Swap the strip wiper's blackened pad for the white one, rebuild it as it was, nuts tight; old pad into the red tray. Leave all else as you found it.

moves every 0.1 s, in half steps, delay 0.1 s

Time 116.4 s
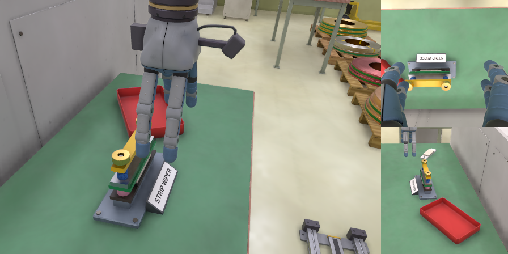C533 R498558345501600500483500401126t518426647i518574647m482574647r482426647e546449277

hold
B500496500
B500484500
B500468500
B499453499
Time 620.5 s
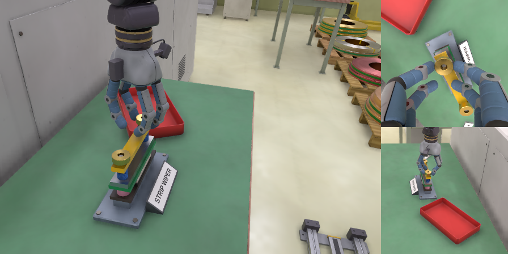C533 R481576372500600500583500445027t519478646i518521647m482518646r482481646e537456321

Rt500512496i500485494m500487495r500512495
R500500500500496500500t500513496i500483494m500490497r500509497
R502500500500486500500
R504500498500470500500
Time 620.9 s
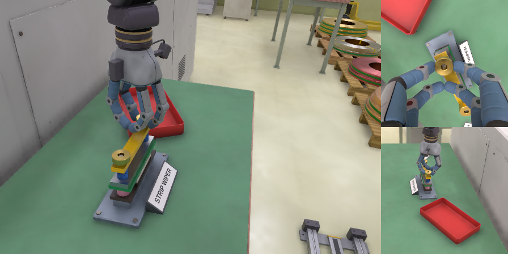C533 R481576372500600500585500447024t519480646i518520646m482506642r482492642e537456322

R508500497500450500500
R512500497500426500500t500511496i500484495m500499499r500502499
R516500498500402500500t499510497i500486496r500501500
R518500500502388502500t499509497i500487496m500501500r500500501
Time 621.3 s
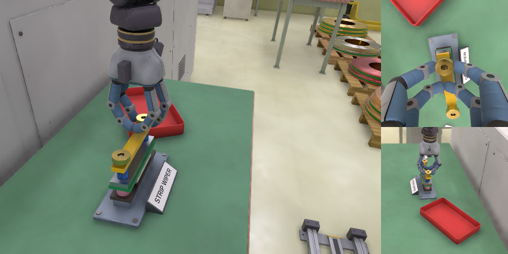C533 R483576371500600500599500484024t520480646i518521646m482506642r482492642e538455321

R518500502502382502500r500499501
R517498506502380500500i500488496m500501501
R514500513500380500500t499508497i500489496m500502501r500499500
R510500515500382500500r500498500
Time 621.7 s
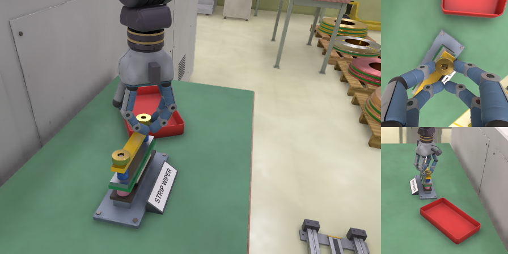C533 R486576372500600500579500561024t519480646i518521646m482507643r482491643e540455321

R508500515500382500500t499507498i500489497m500502501
R508500515502380500500m500501500r500499500
R502500518502380500500t500509497i501485495m500498499r500502499
R498500518502380500500m500497499r500503499
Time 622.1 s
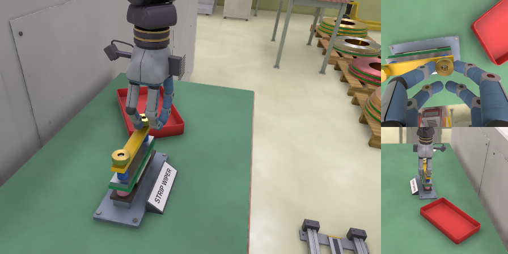C533 R487576375500600500508500600025t519480647i518521646m482509643r482490643e540455323

R496500517500382500500t500508497i501488496m500499500r500501500
R492498515500382500500
R491500513500380500500t499508497i501488496
R487500512502380500500i501488496m500501500r500499500
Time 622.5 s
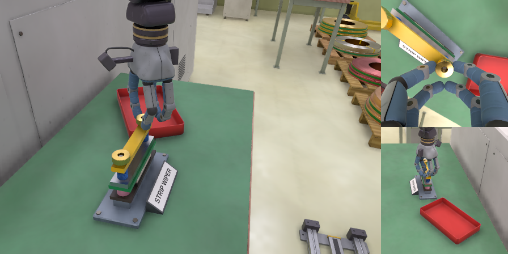C533 R486576379500600500433500574024t519480646i518521646m482507643r482491643e539457325

R485500508502380500500i501489496
R483498506502382502500
R482500502500382500500
R482500500502380500500t499510497i501486496m500497499r500503499
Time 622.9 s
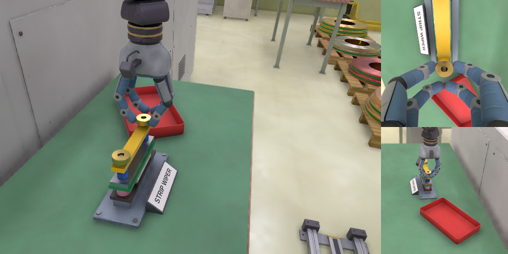C533 R483576380500600500400500500023t519480646i518520646m482508643r482491643e537458325

R482500498502380500500t499512496i501484495m500495498r500505498
R483498492500382502500i501484495
R485498490500382502500i501485495m500497499r500503499
R488500485500380500500t499509497i501489497m500502501r500498501
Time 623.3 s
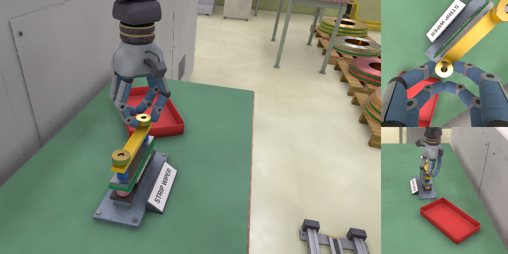C533 R480576379500600500432500427024t519480646i518520646m482506642r482493642e536458325

R492500483502380500500i501488496
R494500483502380502500i502489497
R500500480500382502500t499507498i502491497m500503501r500497501
R498500482500394502500t499508498i502491497r500498501
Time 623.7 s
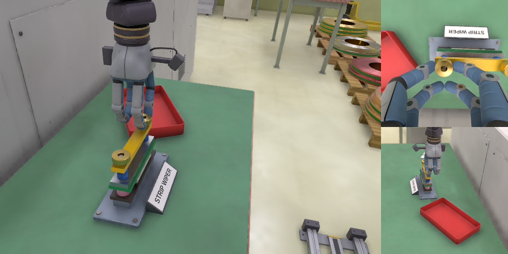C533 R479576376500600500498500400024t520480647i518520646m482507643r482491643e535458324

R502500486500414500500i502491497
R505500491502444500500i502491497
R504500498500474500500i502491497
Rt499507497i502492497r500499500
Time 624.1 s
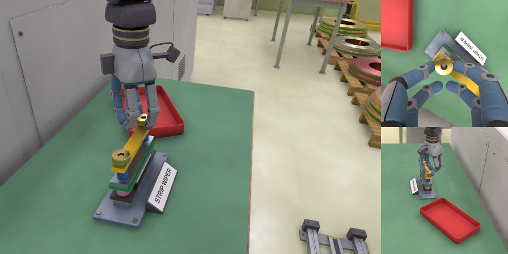C533 R480576373500600500557500418025t519479647i518520646m482510644r482489644e536457322

R500500500500500500500i502493498m500501500
Ri502493498m500502500r500498500
Rt499508497i502491497m500499499r500501499
R500500500500504500500t500504499i501495499m500499500r500501500
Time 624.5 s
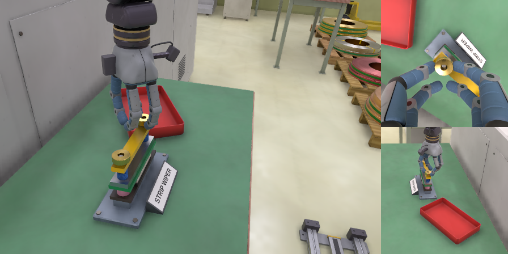C533 R480576373500600500558500418025t519479647i518520646m482511644r482488644e536457322

R498500500500508500500t501500500i500500501m500499500r500501500
R498500502500520500500t500499500i500501500m500501500r500499500
R496500504500534500500r500498500
R497500508500560500500t500499499i500501499m500502500
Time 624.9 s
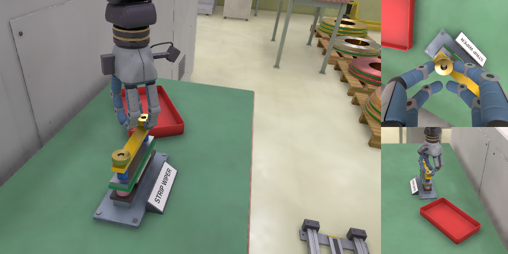C533 R479576373500600500550500413027t519478647i518521647m482510643r482489644e536457322

R497500512498588500500t500499500i500501500m500502501r500498501
R500500516498608500500t500495500i500505500m500506501r500494501
R502500518498614500500t500492500i500507500m500513502r500488502
R504500518500616498500t500495500i500506500m500514502r500487502
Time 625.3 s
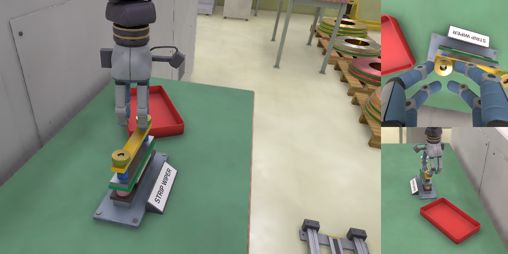C533 R479576376500600500489500401033t519475647i518524646m482514644r482485644e535458324

R508500517500616498500t500499500i500503500m500511502
R510502513500616500500m500507501r500494501
R513500511498618500500
R515500508498618500500
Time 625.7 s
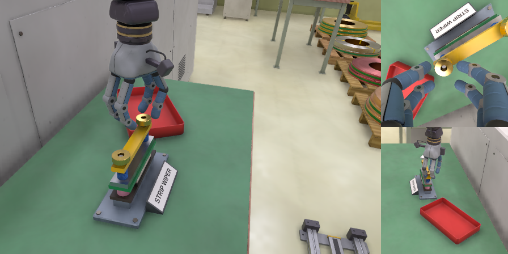C533 R481576379500600500420500439040t519472647i518528646m482527646r482473646e536458326

R517500506500616500500
R518500502500616500500
R518500498498616500500
R517500494498616500500
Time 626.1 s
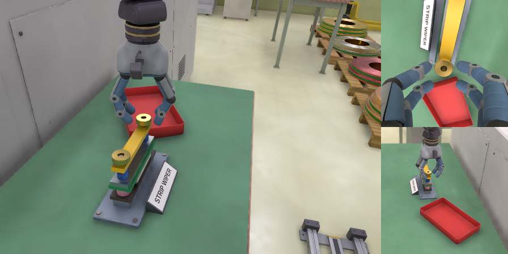C533 R484576380500600500400500507040t519472647i518528646m482528646r482473646e537458326

R515500490500616500500
R513500488500616500500
R509500487498616500500
R507500487498592500500
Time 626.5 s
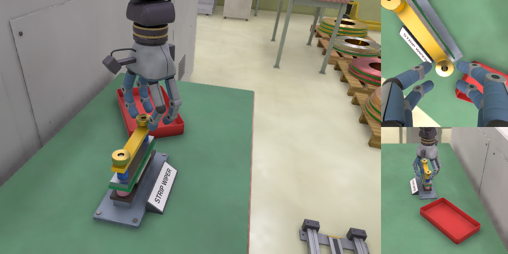C533 R487576379500600501436499577040t519472647i518528646m482528646r482473646e539456324

R503500494500550498500
hold
hold
hold
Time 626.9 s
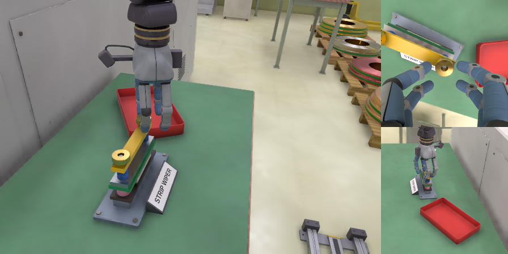C533 R488576377500600500474500597040t519472647i518528646m482528646r482473646e540456323

Rt500504500i500497500m500497500r500503500
Rt500505500i500493500m500494500r500504500
Rt500505500i500494500m500491500r500504500
Rt500505500i500495500m500496500r500504500
Rt500505500i500495500m500496500r500504500
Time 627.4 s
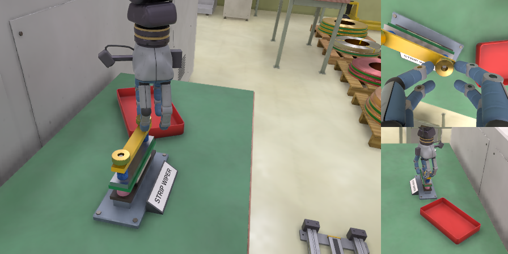C533 R488576377500600500474500596030t519477647i518523646m482522646r482476646e540456323

Rt500504500i500500501m500497500r500504500
Rt499500500i500501500r500504500
Rt500505499i500493498m500496499r500505499
Rt500509497i500486495m500490497r500510497
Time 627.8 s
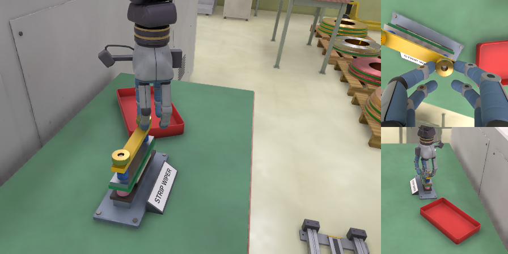C533 R488576377500600500474500596028t518479647i518523647m482518646r482480646e540456323

Rt500513495i500482493m500486494r500514494
R500500500500494500500i500483494r500511495
R500500502500486500500t500513495i500482494m500492497r500508497
R498500504500470502500t500512496m500498500r500502500
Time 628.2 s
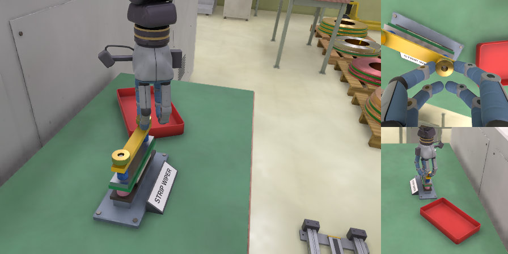C533 R487576377500600500471500596024t518481646i518521646m482506641r482493641e540456323

R497498506500450502500
R495498511500428500500t500511496i500484495m500499500r500501500
R493500511500410500500t499510497i500486496m500501501r500499501
R489500511502398500500t499509497i500489497m500503501r500497501
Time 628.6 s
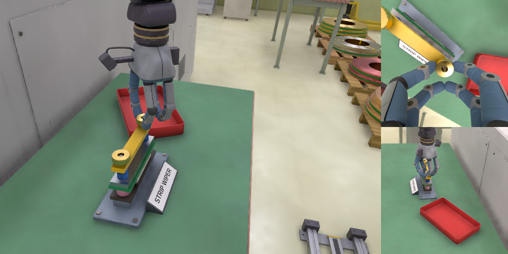C533 R487576379500600500437500578024t519481647i518520646m482507642r482492642e539456325

R487500508502394500500t499507498i500490498m500504502r500496502
R485500508502394500500t499506498i501492498m500505502r500495502
R485500508500394500500t499505499i501493498m500505502r500495502
R484500502500394500500i501494498m500504501r500495501
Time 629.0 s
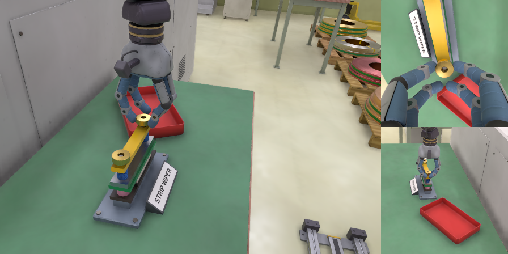C533 R484576380500600500401500516024t519480647i518521647m482511644r482488644e537458326

R484498500502394502500t499505499i501495499m500504501
R483500496502394502500i501495499
R485500492502394500500i501494498m500501500
R487500489500394500500t499507498i501493498m500499500r500501500
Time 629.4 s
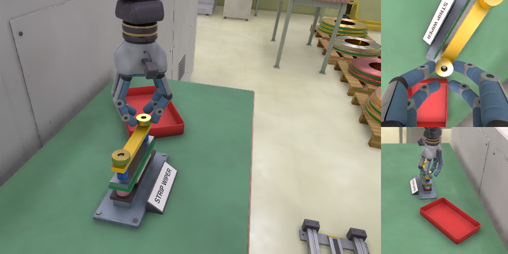C533 R481576380500600500412500453025t519479647i518521647m482514645r482484645e536458326

R490500485500394500500i501492498r500502500
R490500487500394502500i501492498m500498500
R492500485502394502500i501493498
R498500482502394500500t500506498i501495499m500501500r500499500
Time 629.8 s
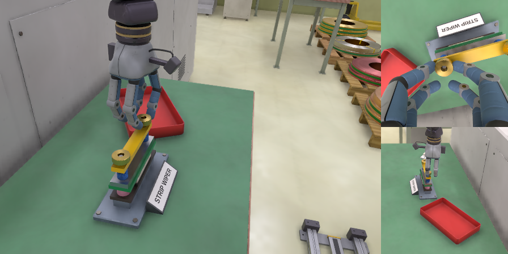C533 R479576377500600500475500403025t519479648i518520647m482513645r482486645e535458324

R500500482502394500500i502495498r500498500
R500500484500404500500t500505498i502497499m500503501r500497501
R505500487500422500500i501497499r500497501
R503500492500448500500t499507498i502494499m500499500r500501500
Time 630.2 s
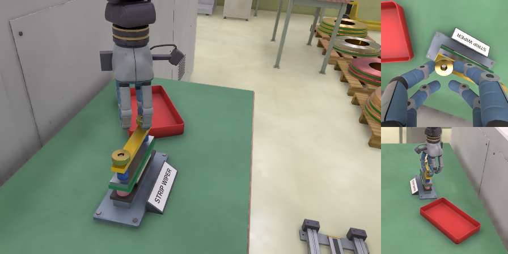C533 R479576374500600500537500407026t519479648i518521647m482514645r482484645e536457323

R504500496500474500500t499510497i502490497m500495498r500505498
Rt499511496i502488496m500493497r500507497
Rt499510497i502490497m500495498r500505498
Rt500509497i502491498m500499500r500501500
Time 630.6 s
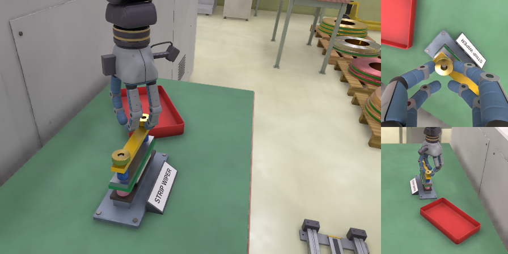C533 R480576373500600500558500419024t519480647i518520647m482511644r482488644e536457322

R500498500500504500500t500504499i501496499
R498498500500510500500t501500500i500499500m500502501r500498501
R498500502500522500500t500499500i500501500m500502500
R498500504500536500500m500502500r500498500
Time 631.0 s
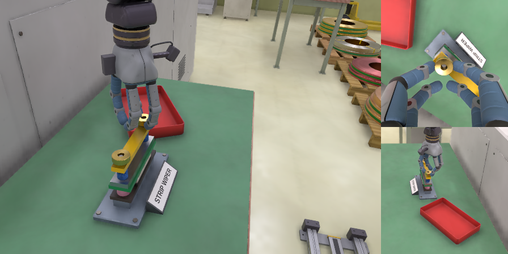C533 R479576373500600500555500416026t519478648i518521647m482511644r482488644e536457322

R497500508500560500500t499499500i500501500m500502500r500498500
R498500514498588500500i500501500m500503500r500497500
R498500516498608500500t500496499i500505499m500506500r500494500
R502500518498614500500t500493499i500508500m500512502r500489502
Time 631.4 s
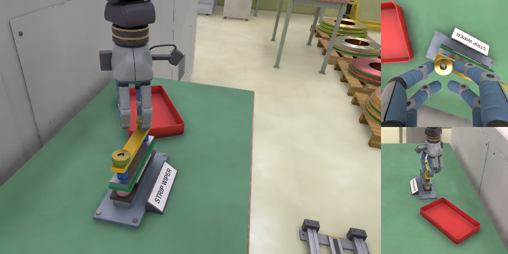C533 R479576375500600500510500400029t518477648i518522647m482513644r482486644e535458324

R504500516500616500500t500495499i500506500m500512502r500489502
R508502517500616498500i500503500m500510502r500491502
R512500515498616498500m500506501
R514500513498616500500t500501500
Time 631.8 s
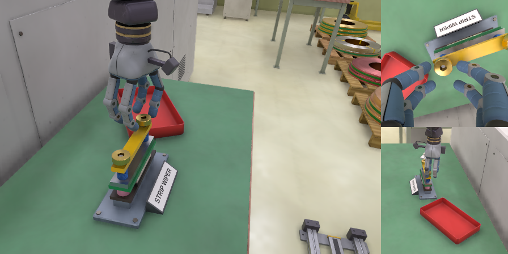C533 R480576379500600500435500424041t518471647i518528647m482525646r482474646e536458326

R515498508500616500500r500498500
R517502504500616500500
R518502502500616500500
R518500498498616500500
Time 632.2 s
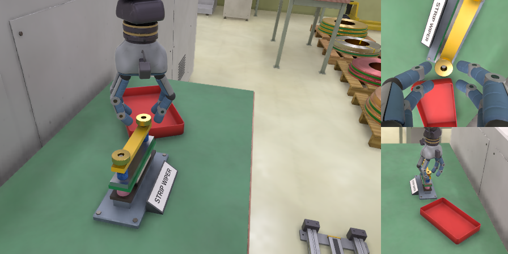C533 R483576380500600500400500496040t518472647i518528647m482527646r482472646e537458326

R515500494498616500500
R515500490498616500500
R513500488500616498500
R511500487500616498500
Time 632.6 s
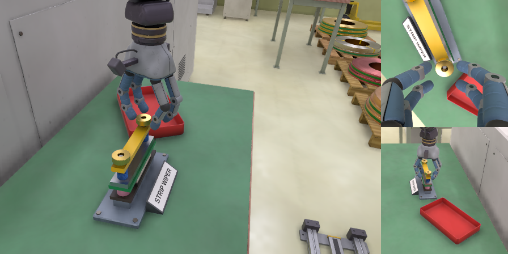C533 R486576379500600500428500570040t518472647i518528647m482527646r482472646e539456324

R506500485500616500500
R504500483498616500500
R500500482498616500500
R498500482498616500500
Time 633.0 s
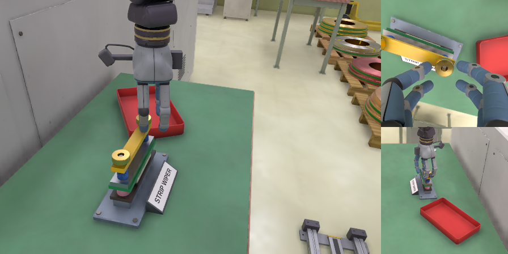C533 R488576376500600500501500600040t518472647i518528647m482527646r482472646e540455323

R494500483500616500500
R490500485500616500500
R486500487500616500500
R485500492498616500500
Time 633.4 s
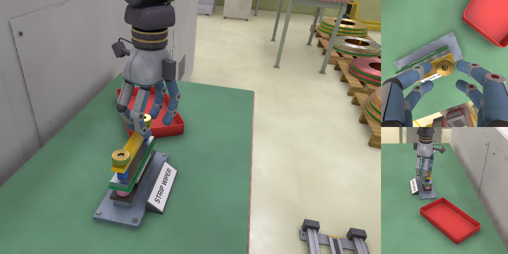C533 R486576372500600500573500568040t518472647i518528647m482527646r482472646e540455321

R483502494498616500500
R483502496498616500500
R484500500498616498500
R482500504498616498500
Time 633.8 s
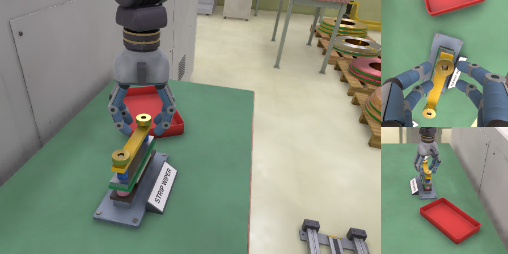C533 R483576371500600500600500503040t518472647i518528647m482527646r482472646e538455321

R486500504500592500500
R492500503500548500500
R500500500500514500500
hold
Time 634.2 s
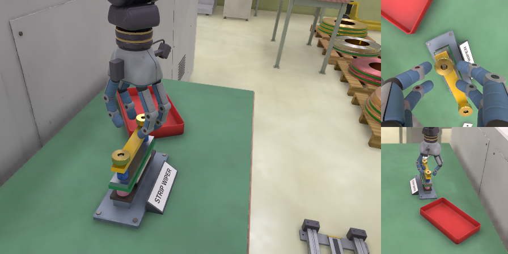C533 R481576372500600500583500445040t518472647i518528647m482527646r482472646e537456322

hold
Rt500503500i500496500m500497500r500503500
Rt500505500i500495500m500495500r500507500
Ri500495500r500510500
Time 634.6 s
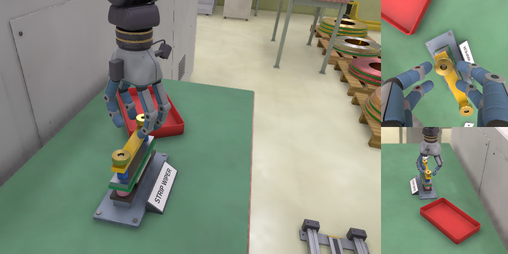C533 R481576372500600500583500445037t518474647i518527647m482526646r482473646e537456322

Rt500505500i500495500m500495500r500505500
Rt500505500i500495500m500495500r500505500
Rt500505500i500495500m500495500
Rt500503499i500495499m500496499r500505499
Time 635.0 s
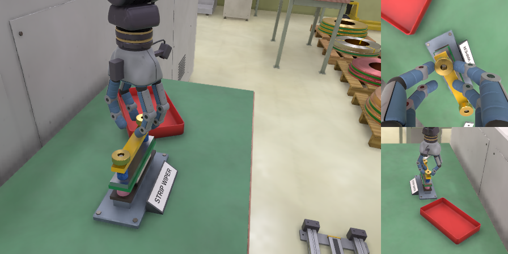C533 R481576372500600500583500445027t518478647i518521647m482520646r482481646e537456322

R500500500t500507497i500489496m500491497r500510496
Rt500511495i500484493m500487494r500515494
hold
R500500500500496500500t500513496i500483494m500491497r500509497
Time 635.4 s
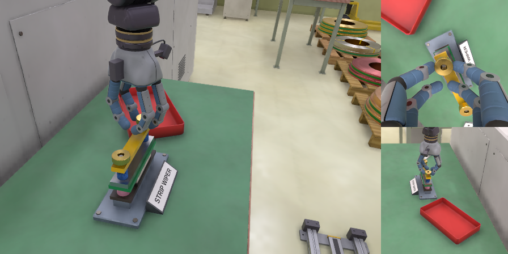C533 R481577372500600500583500445024t518479646i518520646m482508642r482494642e537456322

R502498500500486500500m500496499
R504498500500468500500t500512496
R508498497500450500500
R512500497502426500500t500511496i500484494m500498499r500502499
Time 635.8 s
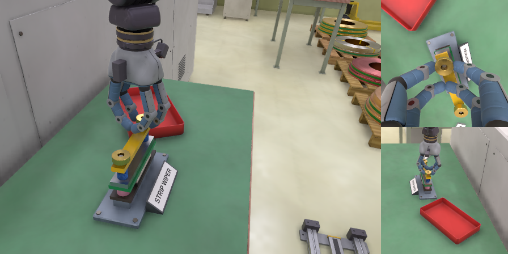C533 R482576372500600500593500463024t519480646i518520646m482508642r482495642e537456321

R514500498502402500500t500510497i500485495m500499500r500501500
R516498500502388500500t499509497i500486495r500500501
R516498502500382500500m500500501
R517498506500382502500t499507498i500488497m500501501r500499501
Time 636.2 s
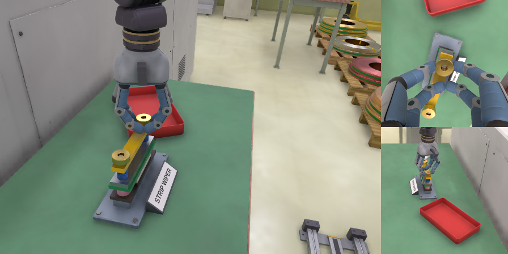C533 R484576371500600500597500524024t519480646i518520646m482508643r482494643e538455321

R514500513500380502500r500499500
R512500515502380500500t500506498i500488497m500502500r500498500
R508500515502380500500t500506498i500490497m500503501r500497501
R508500515500382500500t499505498i501492497m500504501r500496501
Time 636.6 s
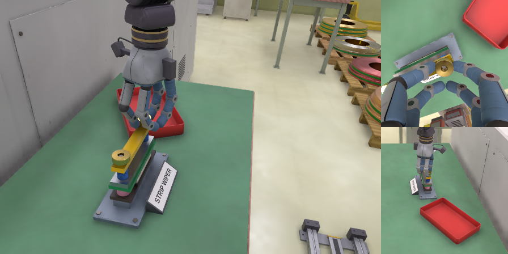C533 R487576374500600500548500588025t519480647i518520647m482510643r482493643e540455321

R502500518500382500500t499504499i501493498m500504502
R498500516502380500500t499505498i501490497m500501500r500499500
R496500517502380500500t500507498i501488496m500498499r500502499
R492500515500382500500t500505498i501491497m500500499r500500501
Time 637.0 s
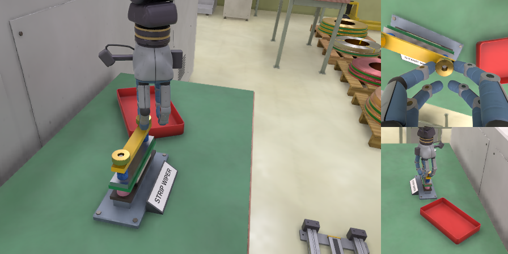C533 R487576378500600500458500591025t519480646i518521647m482512644r482490644e540456324

R489500513500382500500t500506498i501489496m500498499r500502499
R487500510500380500500i501490497m500501500r500499500
R483500508502380500500t500505499i501490497
R483500506502382502500t499507498i501489497m500499500r500501500
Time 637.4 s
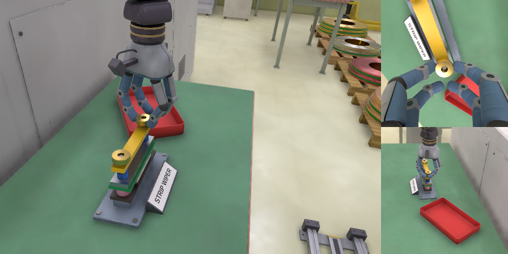C533 R485576380500600500408500540025t519480646i518520646m482512644r482491644e538457325

R482500500500382502500t499505499i501491498m500501501r500499501
R484500498502382500500t499506498i501491497m500500501r500500501
R483500496502380500500t499508498i501490497m500499500r500501500
R485500490502380500500t500506498i501493498m500501500r500499500
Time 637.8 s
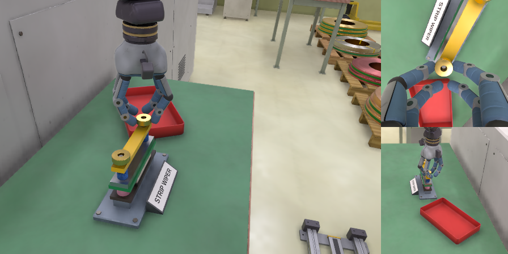C533 R481576379500600500413500451025t519479647i518520646m482512644r482490644e536458325

R485500490500382502500i501493498
R490500485500382500500t500504499i501494499m500503501r500497501
R492498485502382500500t499506498i501494498m500501500r500499500
R496498482502380500500t499505498i501494498m500501500r500499500
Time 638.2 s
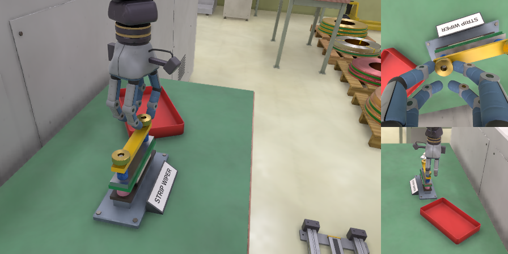C533 R479576377500600500477500403025t519479647i518520647m482514645r482489645e535458324

R500500482500382502500i502493498
R502500484500394500500t499507498i502491497m500499500r500501500
R505500487500416500500t500506499i502492498
R503500492500444500500t500507498i502491497
